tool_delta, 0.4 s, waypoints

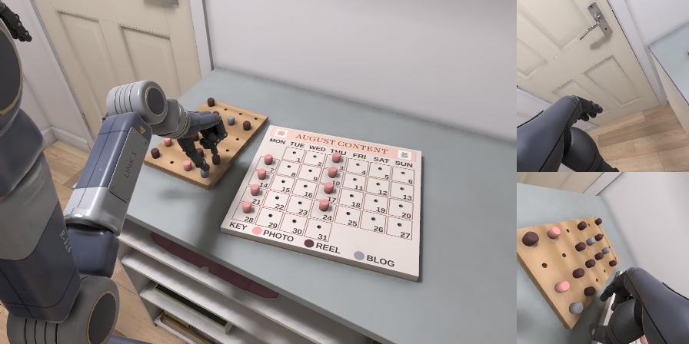R -120 520 570, 29 95 -7, 24 0 97, 22, tips 15 22 124, 15 73 126, 6 43 74, -10 40 66, -22 39 59. L -541 347 735, 0 100 0, -23 0 -97, 96, tips 15 12 123, 21 -106 124, 4 -106 125, -13 -107 122, -28 -104 102. Base. Camera 1353, -2 70 71, 100 3 0

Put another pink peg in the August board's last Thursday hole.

R562511488501500503499t500500500i500500500m500500499r500500500l500500500 L500500500
